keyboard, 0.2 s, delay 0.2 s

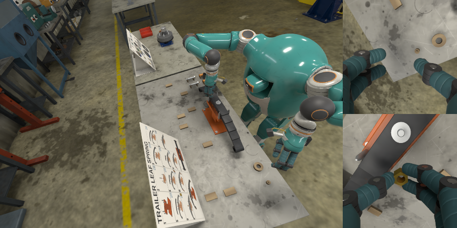R 121 651 653, 0 100 0, -54 0 -84, 7, tips 0 -14 145, 12 11 147, -12 10 147. L 294 610 229, -21 95 -23, 31 28 91, 35, tips 0 27 146, 12 -25 147, -12 -25 147. Base. Camera 864, -13 77 63, 99 17 0

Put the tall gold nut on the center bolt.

R> d8 f2 s6 q2 x7
